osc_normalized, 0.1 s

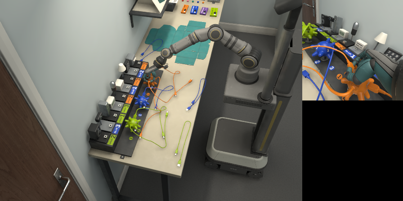R 647 199 98, -4 46 -89, 95 30 11, 3, tips 19 29 90, 15 51 92, 5 38 53. Base. Camera 175 1431 1491, 23 -60 -77, -96 -28 -7

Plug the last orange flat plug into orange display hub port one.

[0.005, -0.002, -0.006, 0.000, 0.000, 0.000, 1.00, 0.000, 0.000, 0.000, 0.000, 0.000, 0.000, 0.000, 0.000, 0.000, 0.000, 0.000, 0.000]
